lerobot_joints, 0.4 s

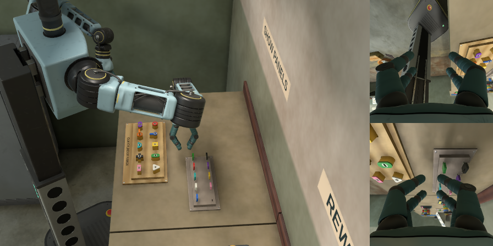R joints 77 41 -109 104 -105 93 -85, 368 -242 101, -22 -40 -89, 88 -47 -1, 21, tips 18 -19 131, 19 19 131, -19 19 131, -19 -18 131. L joints 61 78 -97 136 -94 65 9, 230 188 134, -30 -31 -90, 72 -70 0, 64, tips 18 40 131, 19 -40 131, -19 -40 131, -19 40 131. Torso joints 851. Base. Camera -209 -1192 1255, 38 62 -68, 85 -53 -1
{"right_j1.pos": 76.5, "right_j2.pos": 41.3, "right_j3.pos": -108.8, "right_j4.pos": 103.5, "right_j5.pos": -104.8, "right_j6.pos": 93.3, "right_j7.pos": -84.8, "right_grip.pos": 19, "right_thumb_x.pos": 18.1, "right_thumb_y.pos": -18.6, "right_thumb_z.pos": 131.2, "right_index_x.pos": 18.6, "right_index_y.pos": 18.9, "right_index_z.pos": 130.8, "right_middle_x.pos": -18.6, "right_middle_y.pos": 18.7, "right_middle_z.pos": 131.1, "right_ring_x.pos": -18.6, "right_ring_y.pos": -18.2, "right_ring_z.pos": 130.8, "left_j1.pos": 61.5, "left_j2.pos": 77.8, "left_j3.pos": -96.7, "left_j4.pos": 135.7, "left_j5.pos": -93.9, "left_j6.pos": 64.6, "left_j7.pos": 9.2, "left_grip.pos": 58, "left_thumb_x.pos": 18.1, "left_thumb_y.pos": 40.2, "left_thumb_z.pos": 130.9, "left_index_x.pos": 18.6, "left_index_y.pos": -40.4, "left_index_z.pos": 131.3, "left_middle_x.pos": -18.6, "left_middle_y.pos": -40.0, "left_middle_z.pos": 131.4, "left_ring_x.pos": -18.6, "left_ring_y.pos": 40.2, "left_ring_z.pos": 131.1, "t1.pos": 851.0, "forward.pos": 0.0, "left.pos": 0.0, "turn_left.pos": 0.0}

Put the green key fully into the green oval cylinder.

{"right_j1.pos": 75.6, "right_j2.pos": 43.3, "right_j3.pos": -109.8, "right_j4.pos": 97.4, "right_j5.pos": -106.3, "right_j6.pos": 90.4, "right_j7.pos": -91.2, "right_grip.pos": 19, "right_thumb_x.pos": 18.2, "right_thumb_y.pos": -18.6, "right_thumb_z.pos": 131.2, "right_index_x.pos": 18.6, "right_index_y.pos": 19.1, "right_index_z.pos": 130.9, "right_middle_x.pos": -18.6, "right_middle_y.pos": 18.4, "right_middle_z.pos": 131.0, "right_ring_x.pos": -18.6, "right_ring_y.pos": -17.8, "right_ring_z.pos": 130.8, "left_j1.pos": 61.5, "left_j2.pos": 77.8, "left_j3.pos": -96.7, "left_j4.pos": 135.7, "left_j5.pos": -93.9, "left_j6.pos": 64.7, "left_j7.pos": 9.2, "left_grip.pos": 58, "left_thumb_x.pos": 18.1, "left_thumb_y.pos": 40.4, "left_thumb_z.pos": 130.9, "left_index_x.pos": 18.6, "left_index_y.pos": -40.1, "left_index_z.pos": 131.5, "left_middle_x.pos": -18.6, "left_middle_y.pos": -39.8, "left_middle_z.pos": 131.6, "left_ring_x.pos": -18.6, "left_ring_y.pos": 40.6, "left_ring_z.pos": 131.1, "t1.pos": 851.0, "forward.pos": 0.0, "left.pos": 0.0, "turn_left.pos": 0.0}
